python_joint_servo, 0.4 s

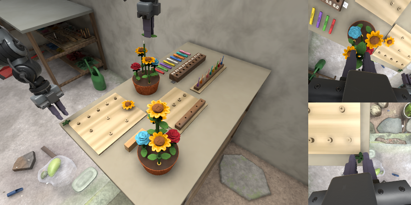R joints 3 56 -84 76 5 -9 46, 157 -375 65, 22 19 -96, 64 -77 0, 17. L joints 18 27 -118 125 56 -94 107, 44 52 301, 0 0 -100, 75 -66 0, 17. Torso joints 783. Base. Camera 723 -150 601, -67 22 -71, 32 95 -2
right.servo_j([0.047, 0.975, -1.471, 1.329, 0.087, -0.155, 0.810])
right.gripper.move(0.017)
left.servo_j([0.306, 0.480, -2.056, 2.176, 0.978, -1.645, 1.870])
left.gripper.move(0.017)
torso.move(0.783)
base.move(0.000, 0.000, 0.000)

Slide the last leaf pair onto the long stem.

left.servo_j([0.212, 0.423, -1.966, 2.071, 0.976, -1.621, 1.803])
left.gripper.move(0.011)
